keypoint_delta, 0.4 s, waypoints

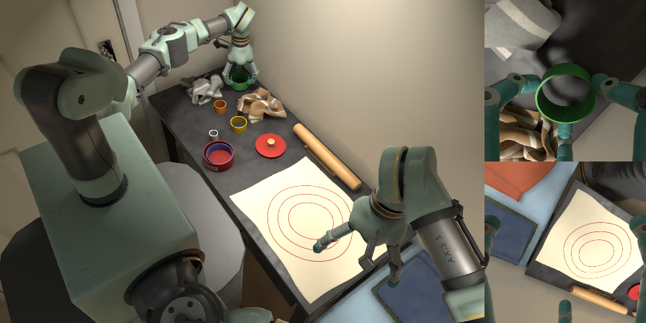R 237 640 286, 0 100 0, -55 0 84, 142, tips 0 -82 147, 71 41 147, -71 41 147. L 5 850 1022, 0 100 0, -7 0 100, 62, tips 0 40 146, 33 -19 146, -33 -19 146. Base. Camera 1732, 1 80 60, 100 -2 0

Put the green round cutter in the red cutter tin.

R500500499500500501500500501t500500500m500500500 L498460484501499486499499514t500493499i490506497m510506497 B500500500
